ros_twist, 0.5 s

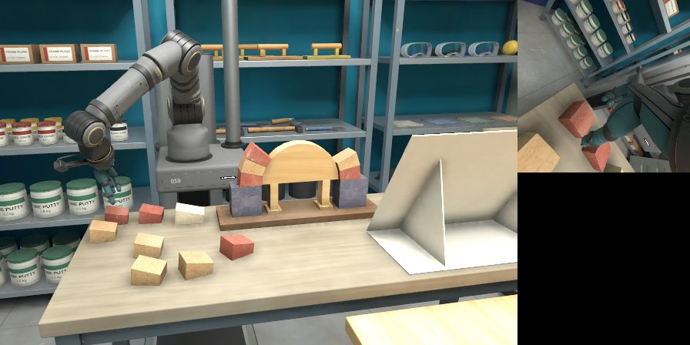R 338 -192 75, -2 21 -98, -100 -7 0, 70, tips 13 -2 105, 18 80 106, 3 81 105. Base. Camera 1329 -3 423, -94 17 -30, 18 98 -1

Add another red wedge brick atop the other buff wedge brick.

twist: {linear: {x: -0.001, y: 0.000, z: -0.006}, angular: {x: 0.00, y: 0.00, z: 0.00}}
gripper: {position: 0.070}
thumb: {thumb_x: 0.000, thumb_y: 0.000, thumb_z: 0.000}
index: {index_x: 0.000, index_y: 0.000, index_z: 0.000}
middle: {middle_x: 0.000, middle_y: 0.000, middle_z: 0.000}
cmd_vel: {linear: {x: 0.000, y: 0.000}, angular: {z: 0.000}}
